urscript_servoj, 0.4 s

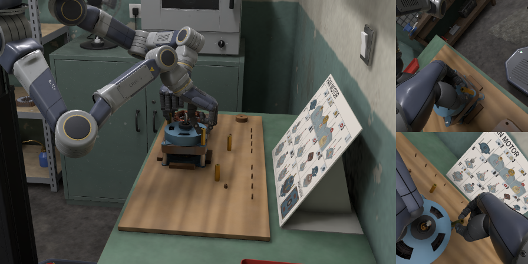R joints 23 49 -64 93 25 -82 36, 548 -52 129, 0 0 -100, 98 22 0, 0, tips 15 37 123, 16 60 124, 7 44 71, -10 41 62, -21 40 57. L joints 35 61 -74 86 92 -84 -61, 436 54 129, 0 0 -100, 29 96 0, 4, tips 15 -33 124, 16 -60 125, 7 -44 74, -10 -40 66, -21 -39 59. Torso joints 644. Base. Camera 658 -1272 643, -9 92 -39, 99 11 2
servoj([0.4088, 0.8617, -1.1107, 1.6309, 0.4303, -1.4295, 0.6259]) # right
rq_move(255) # right
set_thumb([0.015, 0.037, 0.123]) # right
set_index([0.016, 0.060, 0.124]) # right
set_middle([0.007, 0.044, 0.071]) # right
set_ring([-0.010, 0.041, 0.062]) # right
set_little([-0.021, 0.040, 0.057]) # right
servoj([0.6037, 1.0676, -1.2917, 1.5036, 1.6073, -1.4676, -1.0664]) # left
rq_move(246) # left
set_thumb([0.015, -0.033, 0.124]) # left
set_index([0.016, -0.060, 0.125]) # left
set_middle([0.007, -0.044, 0.074]) # left
set_ring([-0.010, -0.040, 0.066]) # left
set_little([-0.021, -0.039, 0.059]) # left
set_torso([0.644])
set_base([0.000, 0.000, 0.0000])

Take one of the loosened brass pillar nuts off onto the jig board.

servoj([0.4703, 0.8830, -1.1175, 1.6012, 0.6192, -1.3291, 0.3326]) # right
set_thumb([0.017, 0.049, 0.119]) # right
set_index([0.018, 0.046, 0.120]) # right
set_middle([0.006, 0.043, 0.066]) # right
set_ring([-0.010, 0.041, 0.058]) # right
set_little([-0.021, 0.041, 0.053]) # right
servoj([0.6866, 1.0268, -1.3258, 1.6329, 1.4812, -1.3605, -0.8000]) # left
rq_move(255) # left
set_thumb([0.017, -0.050, 0.118]) # left
set_index([0.018, -0.046, 0.120]) # left
set_middle([0.007, -0.044, 0.071]) # left
set_ring([-0.010, -0.040, 0.063]) # left
set_little([-0.020, -0.040, 0.056]) # left
set_torso([0.645])
set_base([0.000, 0.000, -0.0002])
